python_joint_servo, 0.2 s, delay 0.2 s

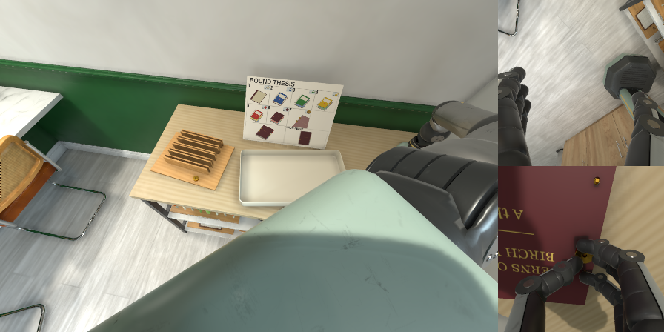R joints -33 76 2 43 -59 15 35, 153 -810 832, 0 0 -100, 99 12 0, 10, tips 0 -6 140, 23 4 142, 0 22 148, -23 3 142. L joints 137 11 120 106 39 35 -121, 388 578 1132, 0 0 -100, 0 -100 0, 126, tips 0 76 145, 23 -74 147, 0 -74 147, -23 -74 147. Torso joints 840. Base. Head -32 58. Camera 110 -36 1552, 45 -28 -85, -52 -85 0
right.servo_j([-0.585, 1.335, 0.041, 0.744, -1.030, 0.253, 0.619])
right.gripper.move(0.010)
right.move_thumb(0.000, -0.006, 0.140)
right.move_index(0.023, 0.004, 0.142)
right.move_middle(0.000, 0.022, 0.148)
right.move_ring(-0.023, 0.003, 0.142)
left.servo_j([2.399, 0.194, 2.096, 1.850, 0.674, 0.604, -2.106])
left.gripper.move(0.126)
left.move_thumb(0.000, 0.076, 0.145)
left.move_index(0.023, -0.074, 0.147)
left.move_middle(0.000, -0.074, 0.147)
left.move_ring(-0.023, -0.074, 0.147)
torso.move(0.840)
base.move(0.000, 0.000, 0.000)
head.move(-0.551, 1.017)

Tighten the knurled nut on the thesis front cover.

right.servo_j([-0.528, 1.279, 0.134, 0.698, -1.110, 0.146, 0.923])
right.gripper.move(0.000)
right.move_thumb(0.000, 0.007, 0.133)
right.move_index(0.023, 0.003, 0.141)
right.move_middle(0.000, 0.001, 0.141)
right.move_ring(-0.023, 0.002, 0.141)
left.servo_j([2.401, 0.192, 2.096, 1.851, 0.674, 0.605, -2.105])
head.move(-0.549, 1.017)
